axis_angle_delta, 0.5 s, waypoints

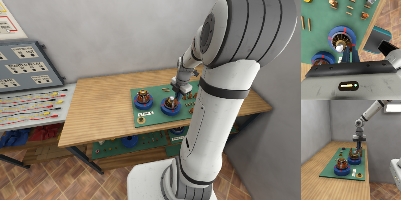R 459 -105 149, 0 1 -100, -92 -40 0, 6. Base. Camera 1 137 680, 66 -11 -74, -17 -99 0

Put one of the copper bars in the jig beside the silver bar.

position: 0.6 0.3 -3.2; rotation: 0.16 0.98 -0.15 0.4; gripper: 0.0
base: 0.0 0.0 0.0
